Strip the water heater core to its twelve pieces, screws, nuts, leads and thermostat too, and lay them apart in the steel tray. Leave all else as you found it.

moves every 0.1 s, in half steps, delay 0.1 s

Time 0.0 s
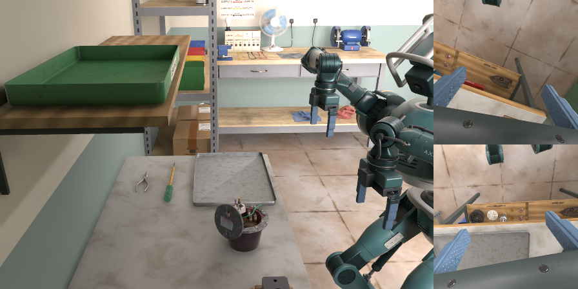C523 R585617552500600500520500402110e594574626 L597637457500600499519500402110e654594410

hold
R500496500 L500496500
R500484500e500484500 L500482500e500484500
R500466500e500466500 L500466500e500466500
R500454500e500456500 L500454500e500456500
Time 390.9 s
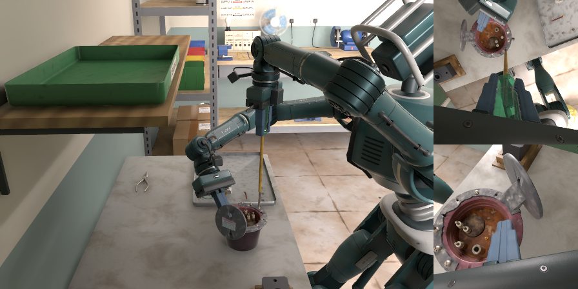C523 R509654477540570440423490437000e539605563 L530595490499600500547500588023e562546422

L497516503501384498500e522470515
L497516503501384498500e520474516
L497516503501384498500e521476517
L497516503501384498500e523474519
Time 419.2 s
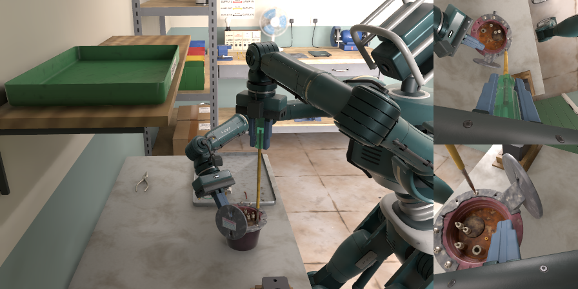C523 R509654477540570440423490437000e539605563 L526596469500600501588501452023e563554405

L498514500500476498500
L498514500500470498500
L498514499500472498500
L498514499500482498500
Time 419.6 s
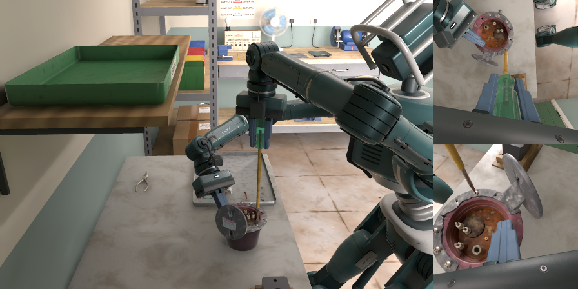C523 R509654477540570440423490437000e539605563 L526596470500600500595501468023e563553405

hold
hold
L500514500500456498500e509488502
L500516500500414498500e515478502
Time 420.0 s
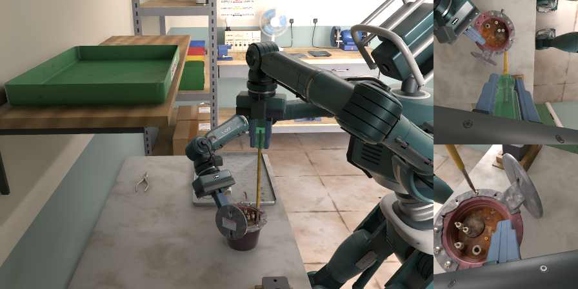C523 R509654477540570440423490437000e539605563 L526596469500600501597500477023e563553405

L500516500500402498500e514480505
L500516500500400498500e512482507
L500518500497400497500e513480509
L498518500497400497500e513478511
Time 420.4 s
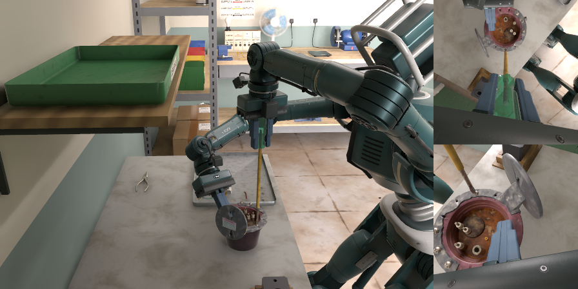C523 R509654477540570440423490437000e539606563 L526596470499600501588500548023e567548406

L498518500499400496500e513478511
L500518500499400496500
L500518500497400497500
L500518500499400496500
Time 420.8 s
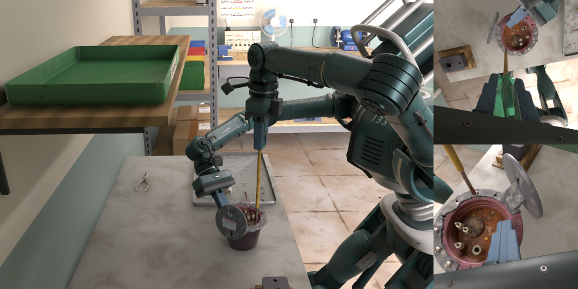C523 R509654477540570440423490437000e539605563 L526596470499600501531499595023e571542409

L498518499499400494500
L498518500499408494500e516476523
L500518500499442496500e510484516
L502518500499478496500
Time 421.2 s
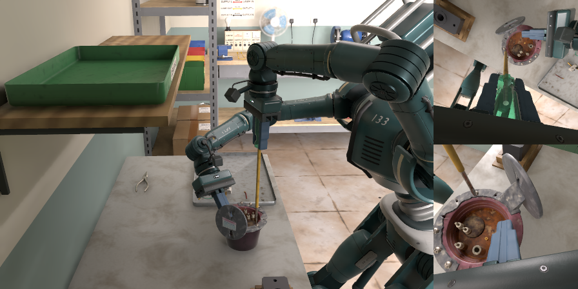C523 R509654477540570440423490437000e539605563 L526596470499600501464499593023e575537412

hold
hold
L500510498
L500502498
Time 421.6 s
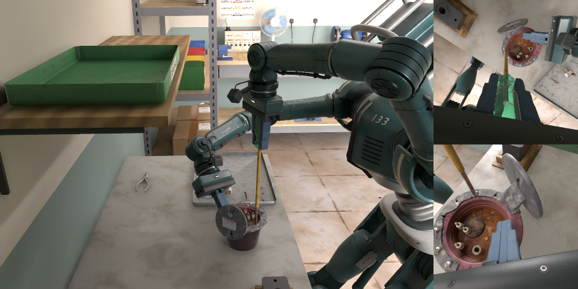C523 R509654477540570440423490437000e539605563 L526596470498600501460499592023e575536413

L500494498
L500488500
L499482502
L498482500
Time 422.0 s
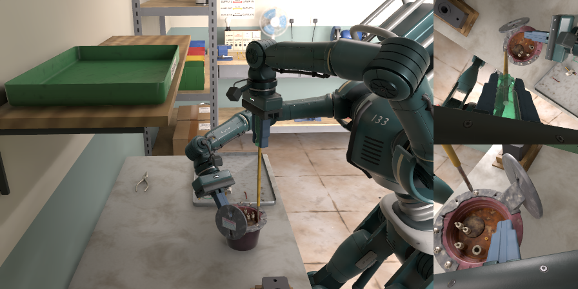C523 R509654477540570440423490437000e539605563 L526593470500600501460500592023e575536413

L500490498
hold
L498500500
hold
L498502500500508500500
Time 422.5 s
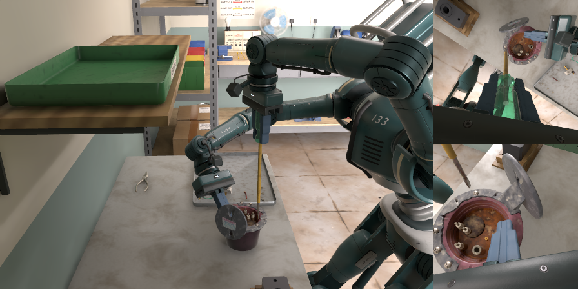C523 R509654477540570440423490437000e539605563 L526592470500600501460500592023e576535413

L500512498500546500500
L500520498500586500500
L500514498500604502500e479528481
L500504498502608501500e483524484
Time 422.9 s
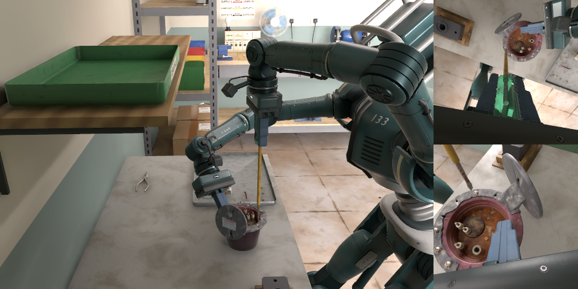C523 R509654477540570440423490437000e539605563 L526595470500600500503500600023e572540410

L500500498502608500500
L498502499500606500500
L496502499500608502500
L498500499502608501500e483524490
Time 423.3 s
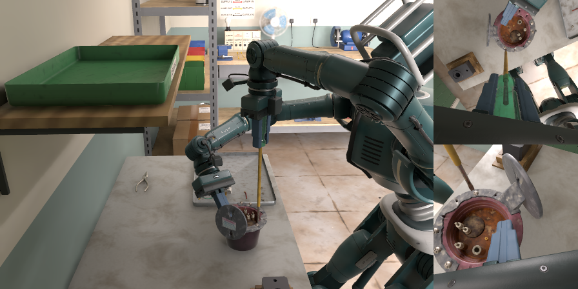C523 R509654477540570440423490437000e539605563 L526595470500600500576500566023e567547407

L498500499502608500500
L498500499500608500500
L498502500500608500500e484524496
L498502500502600500500
